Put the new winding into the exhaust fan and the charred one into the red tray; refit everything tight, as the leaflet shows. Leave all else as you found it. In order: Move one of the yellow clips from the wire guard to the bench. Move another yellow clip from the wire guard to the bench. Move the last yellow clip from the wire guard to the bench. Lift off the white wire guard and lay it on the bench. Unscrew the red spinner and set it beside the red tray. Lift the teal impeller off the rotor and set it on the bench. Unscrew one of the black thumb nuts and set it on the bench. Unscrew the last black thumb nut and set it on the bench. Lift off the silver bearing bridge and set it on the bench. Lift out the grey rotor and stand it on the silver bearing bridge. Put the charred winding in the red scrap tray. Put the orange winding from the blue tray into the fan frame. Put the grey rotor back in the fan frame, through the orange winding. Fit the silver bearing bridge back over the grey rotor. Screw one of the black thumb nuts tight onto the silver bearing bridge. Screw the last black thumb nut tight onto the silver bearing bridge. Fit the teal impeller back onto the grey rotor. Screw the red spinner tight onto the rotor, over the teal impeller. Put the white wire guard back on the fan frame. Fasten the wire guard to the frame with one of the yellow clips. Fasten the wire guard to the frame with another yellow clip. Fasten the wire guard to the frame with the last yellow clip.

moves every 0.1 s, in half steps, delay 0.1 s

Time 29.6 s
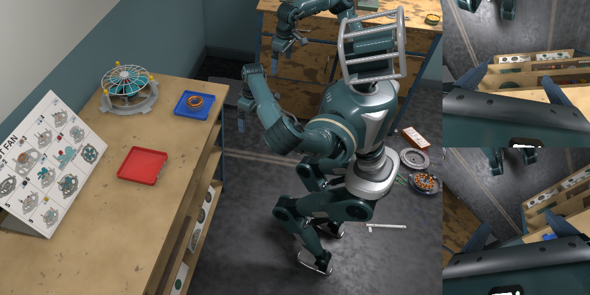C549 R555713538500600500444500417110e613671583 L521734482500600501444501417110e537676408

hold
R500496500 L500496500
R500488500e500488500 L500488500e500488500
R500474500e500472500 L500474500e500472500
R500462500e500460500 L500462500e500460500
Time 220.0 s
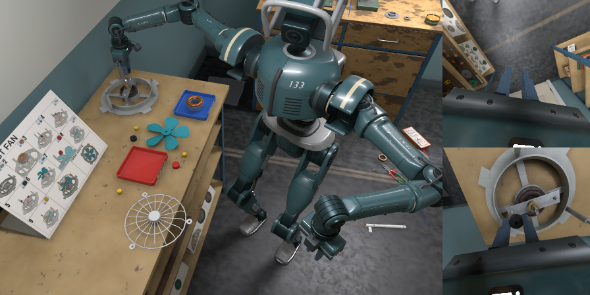C549 R391740571500600499482499402026e465680584 L556734352500600500558500418020e628688374

R503496407
R504506398
R503514403
R505522408
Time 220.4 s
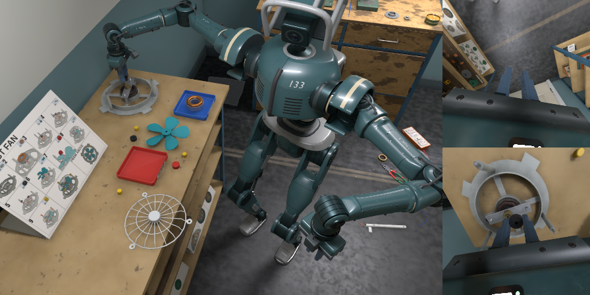C549 R392739552500600500482500402026e462681582 L556734352500600500558500418020e628688374

R504530405
R504534398
R505534396
R504532401
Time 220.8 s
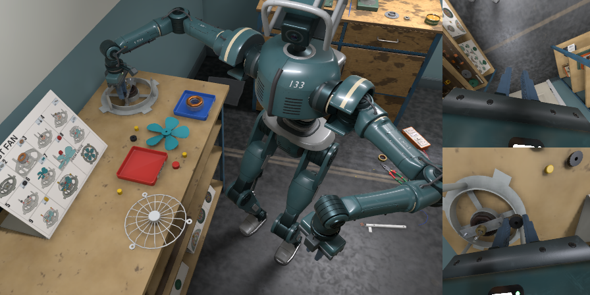C549 R393745532500600500482500402026e455685576 L556734352500600500558500418020e628688374

R505530404
R505532404
R505532404
R502532404
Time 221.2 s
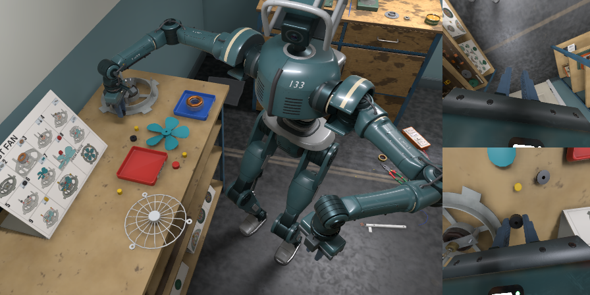C549 R394752511500600500482500402026e448691566 L556734352500600500558500418020e628688374

R503532400
R505534396
R505538408e476522433
R503538430499502502500e482520443
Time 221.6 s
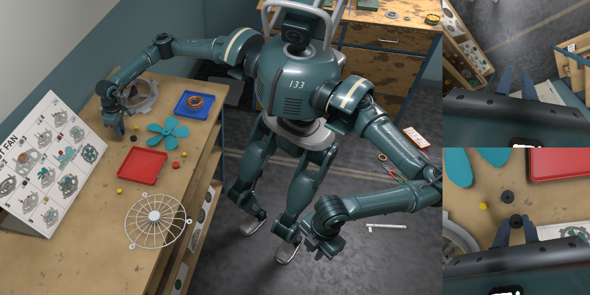C549 R394759490500600500482500402026e441698552 L556734352500600500558500418020e628688374

R501534463499502502500e491516467
R501532487
R500526500
R500518500
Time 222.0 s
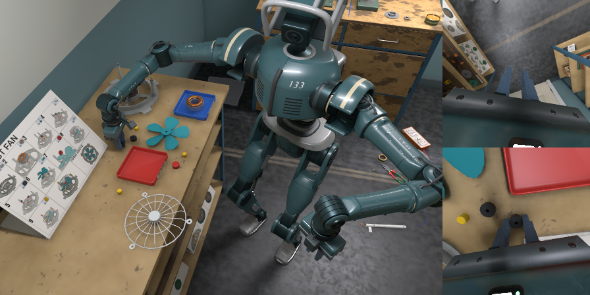C549 R395766483500600499481499402026e439702544 L556734352500600500558500418020e628688374

hold
R500504500
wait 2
R500504500500500500511
hold
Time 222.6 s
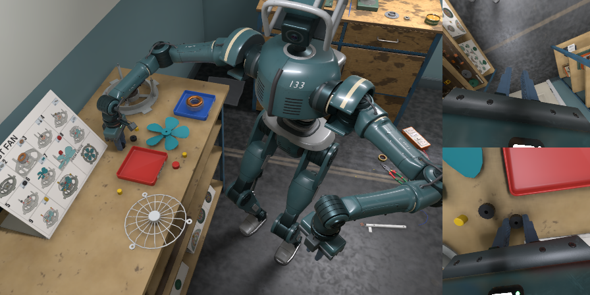C549 R395767484500600499481499402026e439702544 L556734352500600500558500418020e628688374

hold
hold
R500490500
R500476500
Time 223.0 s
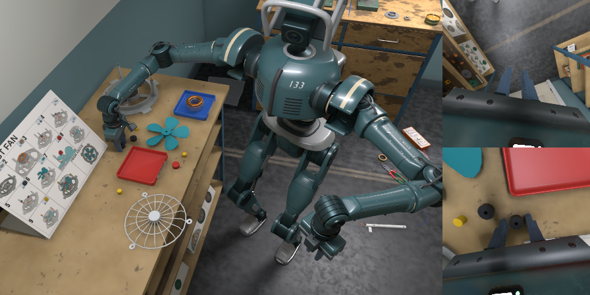C549 R395768484500600500481499402037e439702544 L556734352500600500558500418020e628688374

R499454506500498500503
R499432518
R498426538500498500500
R497438565500496500500
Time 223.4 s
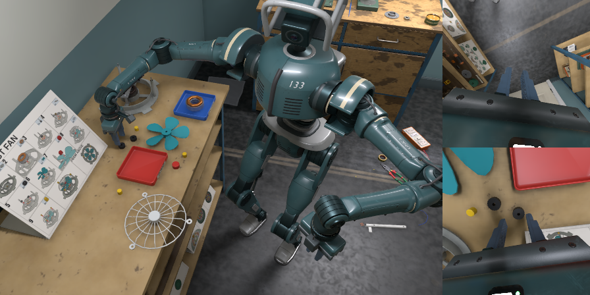C549 R394757486499600499482499402040e439699546 L556734352500600500558500418020e628688374

R494454587
R494464598501496498500
R494468603501496498500
R493468607500496500500
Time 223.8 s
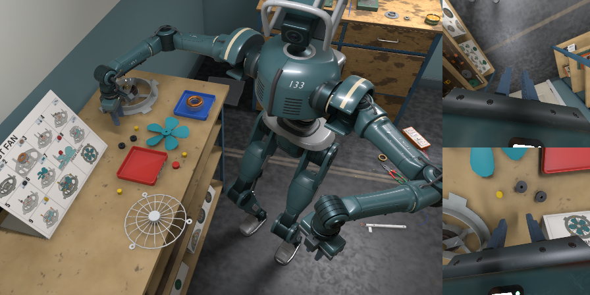C549 R393747504500600500485499401040e443694558 L556734352500600500558500418020e628688374

R493470607500496500500
R494470605
R494470605501498498500
R493468607501496498500
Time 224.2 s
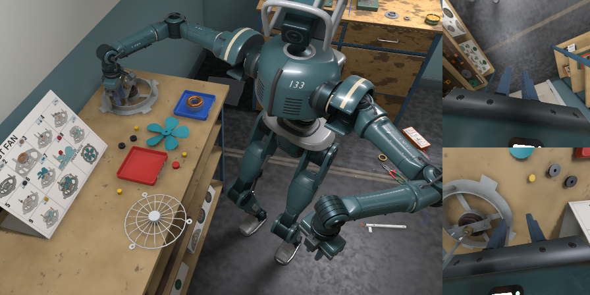C549 R392741526500600499488499401040e451688571 L556734352500600500558500418020e628688374

R492470609500496500500
R493474612500496500500
R493484604502496501500
R495500588
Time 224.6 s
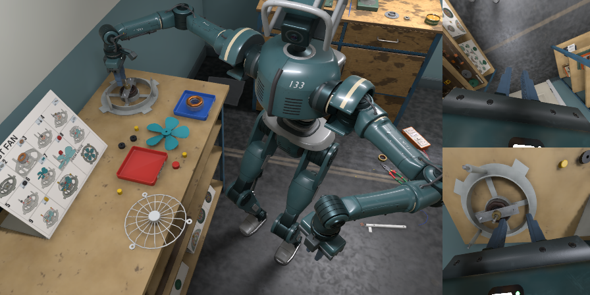C549 R391735549500600499491499400040e459682579 L556734352500600500558500418020e628688374

R496532562500496500500
R497568540e504504505
R499578522e497512501
R499558506e495510497
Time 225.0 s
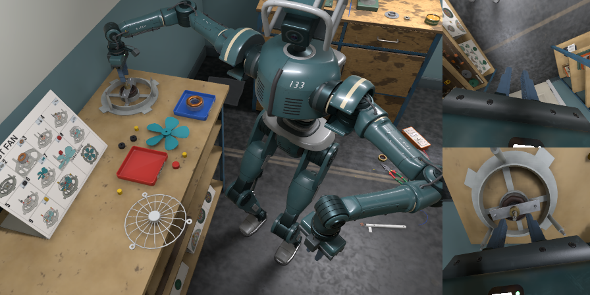C549 R390744561500600499493499400040e462681582 L556734352500600500558500418020e628688374

R500530500502498501500e495502497
hold
R500500500
hold
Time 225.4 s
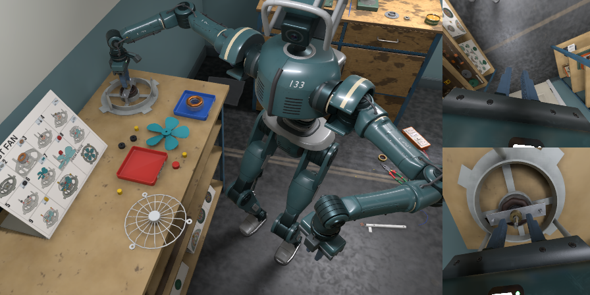C549 R390750561500600500494500400040e462682582 L556734352500600500558500418020e628688374

hold
R500510500500502500500
R502520501500502500496
R502524501
R500522500
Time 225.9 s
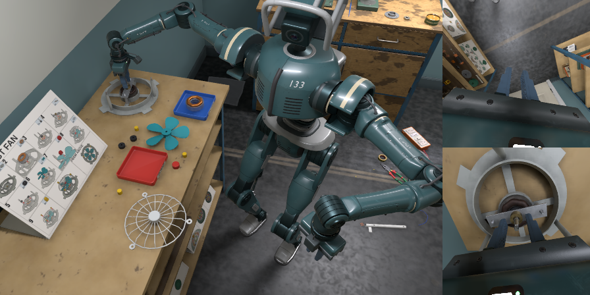C549 R390752562500600500493500400036e461682582 L556734352500600500558500418020e628688374

R500514500
R498506499
R500502500
hold
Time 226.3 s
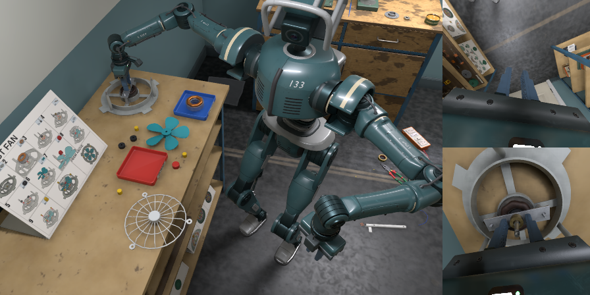C549 R390755562500600500493500400036e461682581 L556734352500600500558500418020e628688374

hold
R500500500500500500464
hold
hold
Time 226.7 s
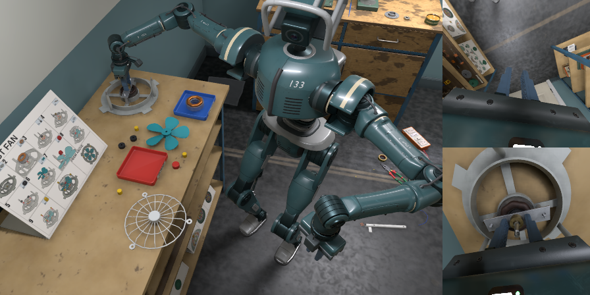C549 R390755562500600500493500400029e461682581 L556734352500600500558500418020e628688374

hold
hold
R500496500
R500492500
R500486500
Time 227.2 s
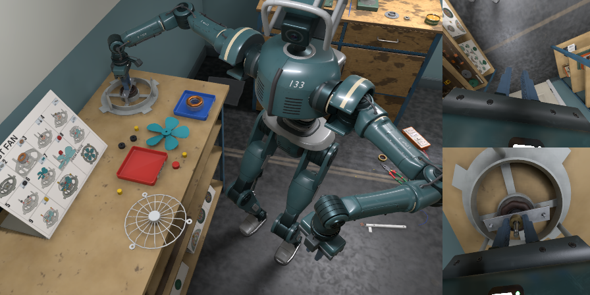C549 R390755562500600500493500400025e461682581 L556734352500600500558500418020e628688374

R500482500
R500474500
R500466500
R500458500
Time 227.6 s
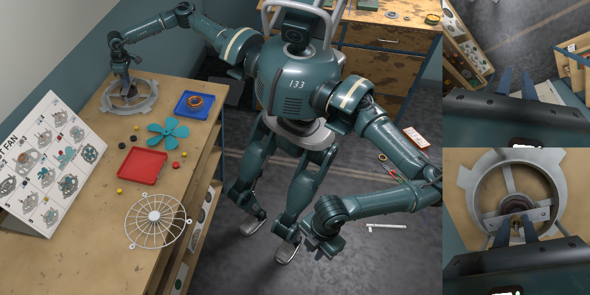C549 R390751562500600500493500400025e462682582 L556734352500600500558500418020e628688374

R500454500
R500446500
R500446500
R500460500
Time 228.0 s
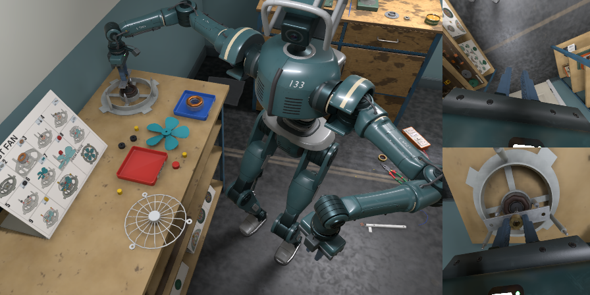C549 R390740562500600500493500400025e463681582 L556734352500600500558500418020e628688374

R500478500
hold
hold
R501498498
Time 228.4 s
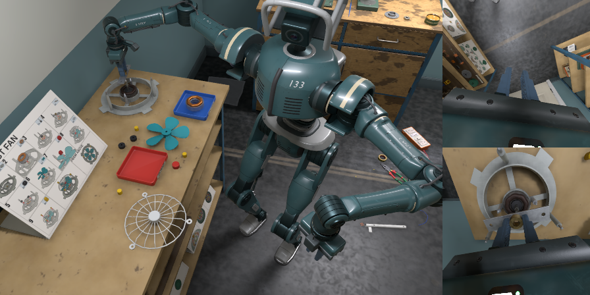C549 R390736562500600500493500400025e463681583 L556734352500600500558500418020e628688374

hold
R499496495500502500500
R496490470500510500500
R495482437500516500500
R493482408500520500500
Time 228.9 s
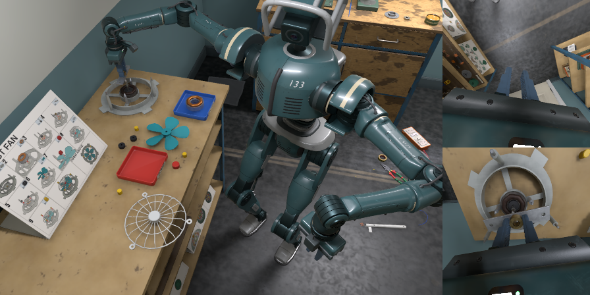C549 R390735557500600500488500401025e462681582 L556734352500600500558500418020e628688374

R491490393500522500500
R492496391500524500500
R493500397498522499500
R492510405498522499500
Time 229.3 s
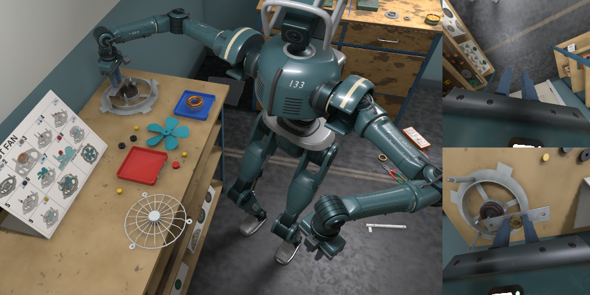C549 R388733536500600500473500404025e454685575 L556734352500600500558500418020e628688374

R493522413500522500500
R495542425500522500500
R497562438499522502500
R497582450499522502500
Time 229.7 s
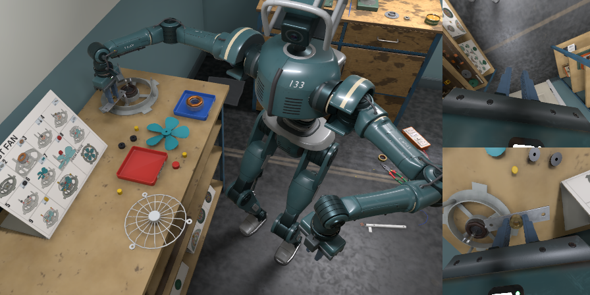C549 R387739519500600500458500409025e447690565 L556734352500600500558500418020e628688374

R497594454500522500500
R497594466500522500500
R499586478500522500500
R501562491499514502500
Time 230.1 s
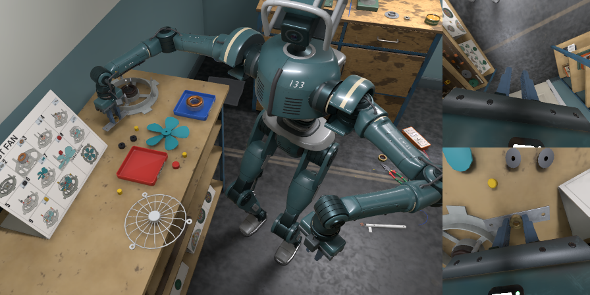C549 R386758510500600500444500417025e444695559 L556734352500600500558500418020e628688374

R501540498
R500522500
R500516500
hold
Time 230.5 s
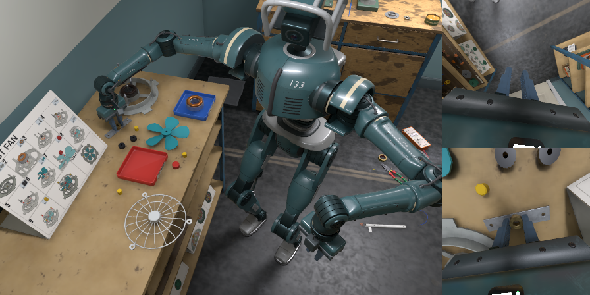C549 R386767510500600500440499420025e443698557 L556734352500600500558500418020e628688374

hold
hold
R500504500500500500510
R500504500500500500508
hold
